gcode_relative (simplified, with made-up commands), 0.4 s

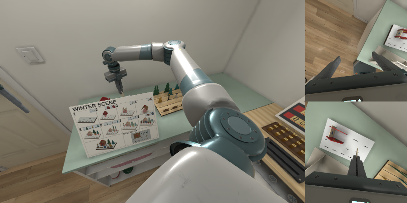R 674 -332 161, -1 0 -100, -5 -100 0, 2. L 684 160 308, 0 1 -100, 9 -100 -1, 128. Base. Head -47 44. Camera 113 -61 632, 49 -53 -70, -73 -68 0

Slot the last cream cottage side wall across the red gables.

T1 G91 G1 X51.7 Y57.5 Z-10.3 A-0.4 B0.2 C-12.3 S0.0
T2 G91 G1 X0.0 Y0.8 Z0.0
